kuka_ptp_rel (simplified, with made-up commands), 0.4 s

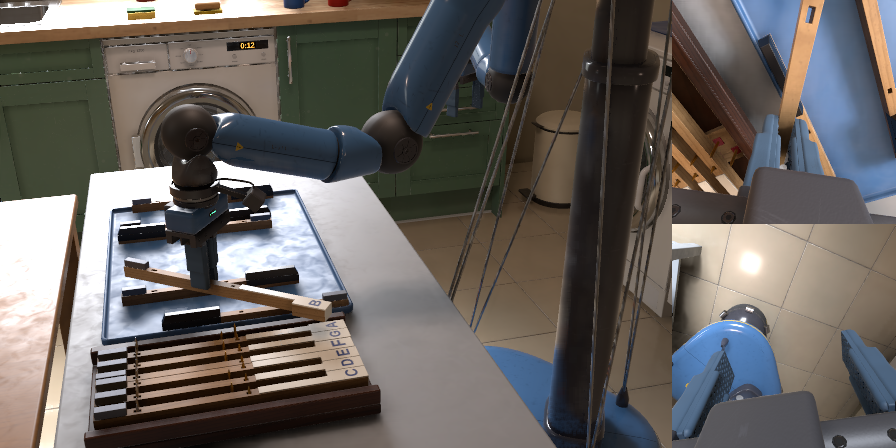R joints 65 -2 112 0 -110 -37, 221 -519 55, 0 0 -100, -48 -88 0, 94. L joints 43 24 85 0 -109 -48, 442 551 96, 0 0 -100, -10 -100 0, 12. Torso joints 665. Base. Camera -57 1472 658, 27 -86 -42, -96 -29 -2

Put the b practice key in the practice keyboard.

L: PTP_REL {A1 4.22, A2 3.21, A3 -5.32, A4 -0.46, A5 2.13, A6 18.61}
L: GRIP(0.0)
